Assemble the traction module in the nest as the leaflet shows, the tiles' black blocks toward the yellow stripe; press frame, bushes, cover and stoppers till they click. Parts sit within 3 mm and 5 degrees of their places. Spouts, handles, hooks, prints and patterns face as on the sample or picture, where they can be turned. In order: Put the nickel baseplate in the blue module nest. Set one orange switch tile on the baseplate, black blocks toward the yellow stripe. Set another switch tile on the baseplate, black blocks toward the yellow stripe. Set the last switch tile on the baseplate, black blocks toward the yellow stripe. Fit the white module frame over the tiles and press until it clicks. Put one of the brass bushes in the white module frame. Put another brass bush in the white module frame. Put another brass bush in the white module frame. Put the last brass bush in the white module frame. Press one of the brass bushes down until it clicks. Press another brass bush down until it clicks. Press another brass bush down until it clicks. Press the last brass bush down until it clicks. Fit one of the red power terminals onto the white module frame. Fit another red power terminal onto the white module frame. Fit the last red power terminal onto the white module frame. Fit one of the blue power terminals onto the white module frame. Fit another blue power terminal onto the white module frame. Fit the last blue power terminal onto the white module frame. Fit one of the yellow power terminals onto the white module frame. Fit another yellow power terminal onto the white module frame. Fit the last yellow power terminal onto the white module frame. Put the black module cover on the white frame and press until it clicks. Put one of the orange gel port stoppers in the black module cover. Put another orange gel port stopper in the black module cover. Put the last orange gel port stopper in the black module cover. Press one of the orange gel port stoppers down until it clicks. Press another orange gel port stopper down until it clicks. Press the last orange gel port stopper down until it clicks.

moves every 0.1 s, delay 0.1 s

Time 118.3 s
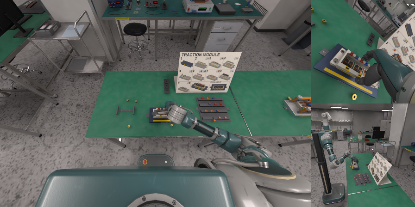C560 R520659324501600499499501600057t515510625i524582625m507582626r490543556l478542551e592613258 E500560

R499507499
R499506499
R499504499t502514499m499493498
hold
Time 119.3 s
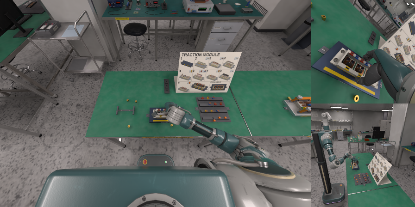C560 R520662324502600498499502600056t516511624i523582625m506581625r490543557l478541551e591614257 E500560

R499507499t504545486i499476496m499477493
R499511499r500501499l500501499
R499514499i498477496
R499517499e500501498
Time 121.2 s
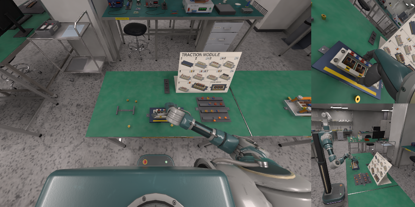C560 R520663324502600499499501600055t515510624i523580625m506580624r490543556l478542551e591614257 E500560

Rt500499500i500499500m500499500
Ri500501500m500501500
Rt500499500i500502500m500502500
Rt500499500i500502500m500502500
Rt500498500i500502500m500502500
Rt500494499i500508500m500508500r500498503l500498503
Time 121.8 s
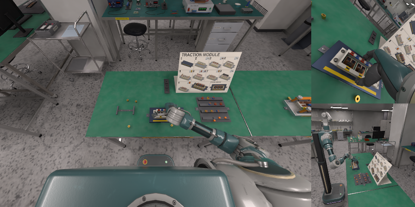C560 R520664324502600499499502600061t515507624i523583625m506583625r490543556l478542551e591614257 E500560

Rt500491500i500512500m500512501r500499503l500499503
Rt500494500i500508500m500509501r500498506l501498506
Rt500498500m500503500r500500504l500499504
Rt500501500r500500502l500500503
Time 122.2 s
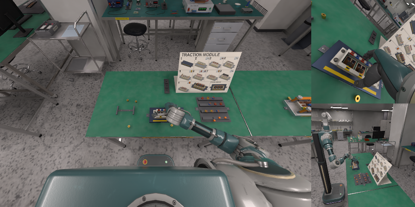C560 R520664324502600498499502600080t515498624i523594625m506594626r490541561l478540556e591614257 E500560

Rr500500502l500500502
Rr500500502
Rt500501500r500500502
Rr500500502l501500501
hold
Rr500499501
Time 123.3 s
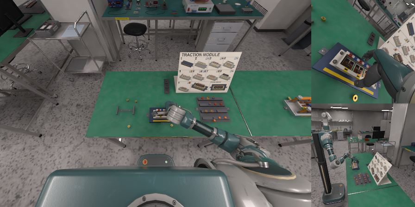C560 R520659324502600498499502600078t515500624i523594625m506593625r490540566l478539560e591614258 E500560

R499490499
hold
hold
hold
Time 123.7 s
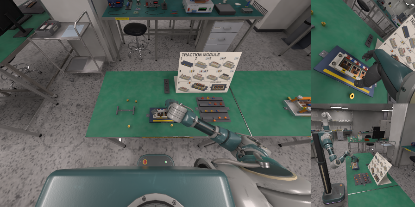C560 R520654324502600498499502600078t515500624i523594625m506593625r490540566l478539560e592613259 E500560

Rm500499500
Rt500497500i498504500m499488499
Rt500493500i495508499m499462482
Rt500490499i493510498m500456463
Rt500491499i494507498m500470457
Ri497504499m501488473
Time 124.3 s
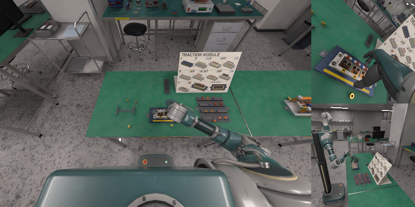C560 R520654324502600498499502600070t515493624i518602625m505555605r490540566l478539560e592613259 E500560

hold
Rm501499494
hold
Rt500501500i500495501m500500497
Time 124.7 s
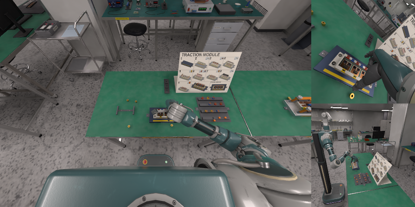C560 R520654324502600498499502600072t515488623i515606623m506543576r490540566l478539560e592613259 E500560

R495499498t500506502i500487502
R489499496t500512501i500483501
R480499493t500515501i500486501e488508505
R472499491t500511500i500488500e481511507
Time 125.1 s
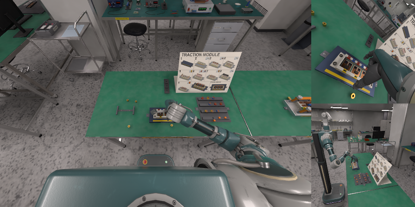C560 R518654323502600498499502600059t515494625i515593625m506543574r490540566l478539560e590614260 E500560

R465499488501500500500t500510500i500488500e474515507
R460498486t500511500i500489500e468517506
R457498484t500511500i500488500e465518506
R456498485t500509500i500495500e463516506
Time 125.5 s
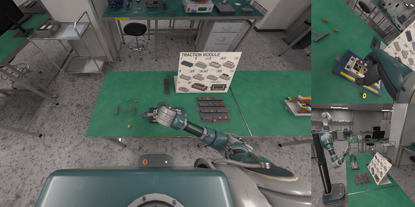C560 R506654319502600499499501600036t515509625i515577625m506543574r490540566l478539560e580620262 E500560

R456499485500500501500t500509500i500494500e462514506
R457499485t500510500e462512505
R457499484t500505499i500491498r500500499l501501499e462511503
R457499485501500500500t500501500i500499500r500500501l501500500e461509502
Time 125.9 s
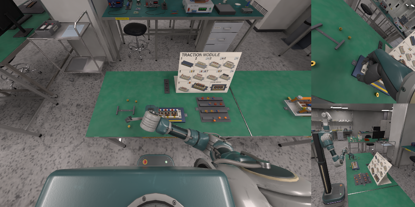C560 R488653313501600499499501600019t515522625i516569626m506543574r490540566l478539560e565626265 E500560

R457499485t500502500i500499500r500500501e461507502
R458499485t501514497i501489497m500500498r500500498l500500499
R460501485t500502500i499501500m500501500r500500499l500501500
R462503486500500501500i499505501m500500501
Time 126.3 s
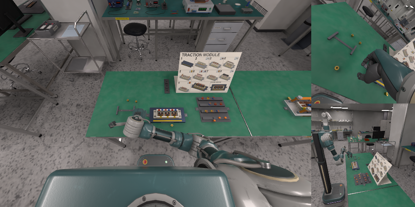C560 R471653307501600500499500600010t515528624i516563624m506543574r490540566l479539560e549629265 E500560

R467508488r500500501l500500501
R474513491
R484516494
R493515497e498500499
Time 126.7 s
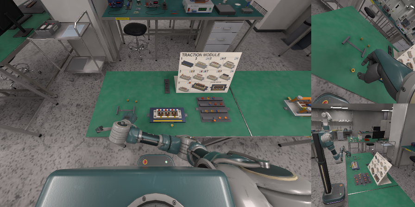C560 R458656303500600500499500600014t515526624i515567625m506543575r490540566l479539560e537630263 E500560

R498510498
hold
R500501499
hold
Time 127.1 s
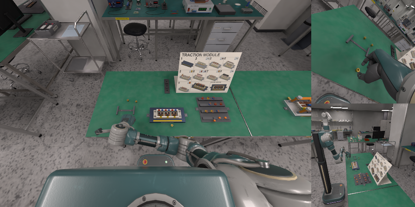C560 R456661302500600500499500600015t515526625i515567625m506543575r490540566l479539560e536630263 E500560

hold
hold
hold
R500500500
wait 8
R500504499
R500509498501500500500
R500512498
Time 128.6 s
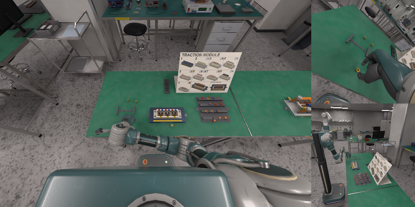C560 R456662302500600500499500600015t515526625i515567625m506543575r490540566l479539560e537630262 E500560

R499511499
R499509499
R499508499
hold
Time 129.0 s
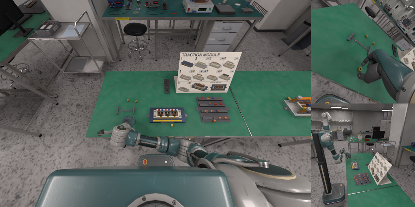C560 R456666302500600500499500600015t515526625i515567625m506543575r490540566l479539560e537631261 E500560

hold
R500500499
hold
Rt500504500i500497500
Rt500506500i500495500
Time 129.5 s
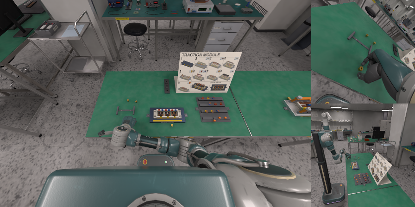C560 R456667302500600500499500600014t515527625i515567625m506543575r490540566l479539560e537631261 E500560

Rt500506500i500495500
Rt500505500i500495500
Rt500505500i501495500
Rt500505500i501494500
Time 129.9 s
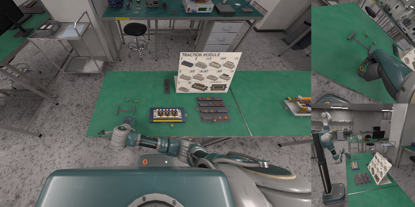C560 R456667302500600500499500600005t515533625i515561626m506543574r490540566l479539560e537631261 E500560

Rt500502499i500497499
Rt501504498i501495498m500500498r500500498l500500498
Rm500500497r500500497
Rt501507499i501494499m500500497r500500497l501500497
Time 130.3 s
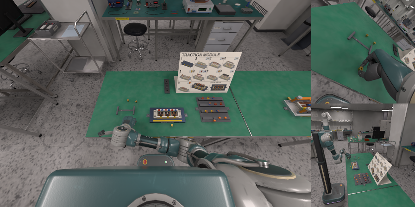C560 R456667302500600500499500600003t515533624i516559625m506543573r490540565l478539559e537631261 E500560

Rt501507499m500500497r500500497
Rm500500497r500501498l500501498
hold
R499499500
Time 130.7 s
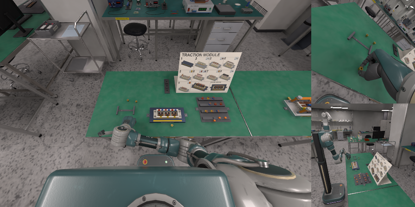C560 R456667302500600500499500600003t515534625i516559626m506544570r490541562l479540556e537631261 E500560

R499495500
R500489499
R500479499
R502472500e498498508
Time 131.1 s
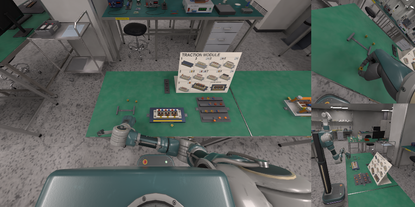C560 R456664302500600500499500600003t515534625i516559626m506544569r490541561l478540556e537631261 E500560

R511469503e505497511
R524473506
R536481510
R544488512
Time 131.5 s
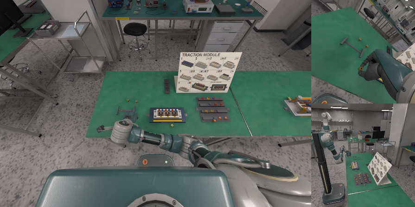C560 R463652304500600501499499600003t515534625i516559626m506543569r490541561l478540556e540630265 E500560

R549494514e546495502
R551498514e550492500
R552500515e552489498
R552501515
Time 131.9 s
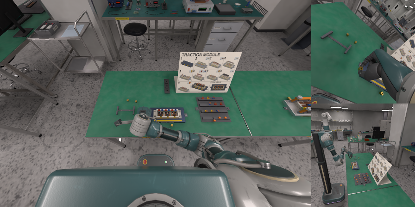C560 R483650310500600501499499600003t515534625i516559626m506543569r490541561l478540556e557628265 E500560

R552500515
R552500515
R552500516e550476491
R552501516e549472491
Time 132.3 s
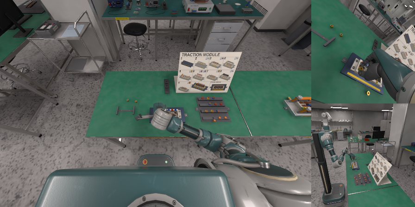C560 R504650317500600501499499600003t515534625i516559626m506543569r490541561l478540556e577622262 E500560

R552500515
R551500514
R549502514
R546504513t502506498m500500499r500500499l501500499
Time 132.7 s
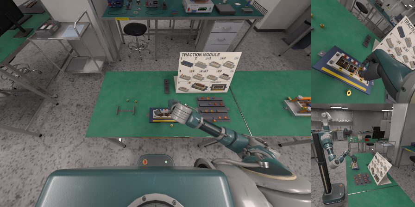C560 R525650323500600501499499600003t515534625i516559626m506543569r490541561l478540556e596610258 E500560

R540508512
R533512509
R520517505
R508517502
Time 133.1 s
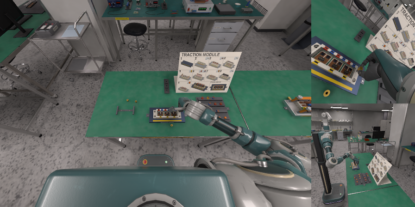C560 R541654328500600501499499600003t516534624i516559626m506544568r490541560l479540555e606600253 E500560

R500512500
hold
R499500499
hold
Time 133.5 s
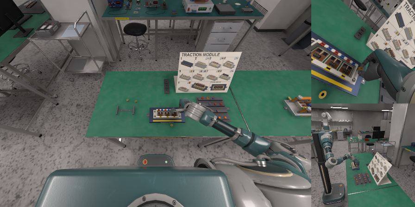C560 R542658329500600501499499600003t516534624i516559626m506544568r490541560l479540555e606600251 E500560

hold
hold
hold
R498499499
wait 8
R499500498501500500500
R498500498502500500500
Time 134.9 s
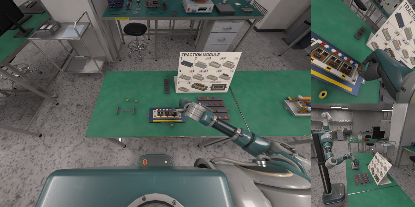C560 R542658329500600501499499600003t516534624i516559626m506544568r490541560l479540555e606601251 E500560

R498501497503500501500
R498502498503500501500
R499504498e502497498
R499505499
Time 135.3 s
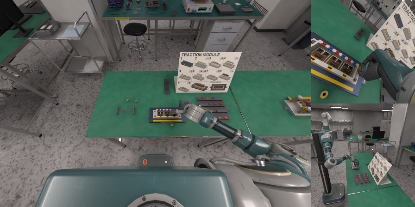C560 R541659328499600504499496600003t516534624i516559626m506544568r490541560l479540555e606601250 E500560

hold
hold
hold
Rt500504499i500495498
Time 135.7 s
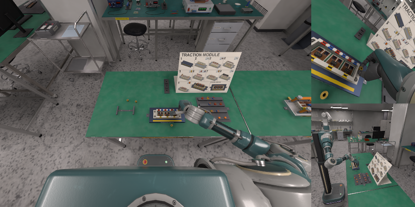C560 R541661328499600505499495600003t516534624i516559626m506544568r490541560l479540555e606601250 E500560

Rt500501500i500498500
R499500499t500499500i500501500
Rt500499500i500501500
Rt500498500i500502500
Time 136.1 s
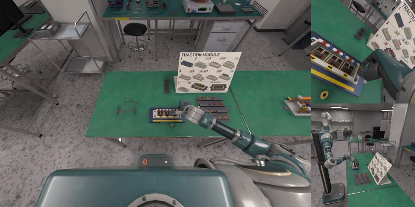C560 R541661328499600505499495600005t516532625i516560626m506544568r490541560l479540555e606601250 E500560

Rt500498500i500503500
Rt500495500i499506500m500500501r500500501l500500501
Rt500497499i499504499m500500502r500500502l500500502
Rm500500502r500500503l500499503
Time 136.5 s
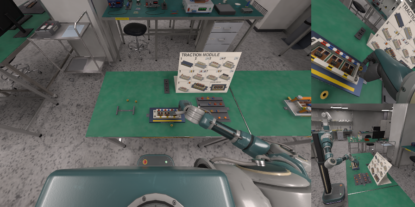C560 R541661328499600505499495600009t515530625i516564626m506544568r490541561l479540555e606601250 E500560

Rm500500502r500500503l500499503
Rm500500502
Rt500500501m500500502r500500502
Ri500499500m500500502l500500501
Ri500499500m500500502
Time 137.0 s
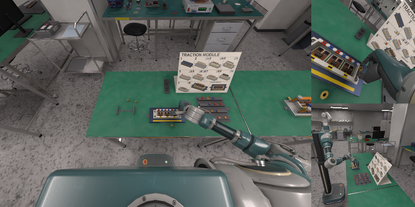C560 R541661328499600505499495600012t515528624i515566625m507543572r490541565l479539559e606601250 E500560

hold
R499498499t500498500i500502500
R497492500
R493485501
R480483505
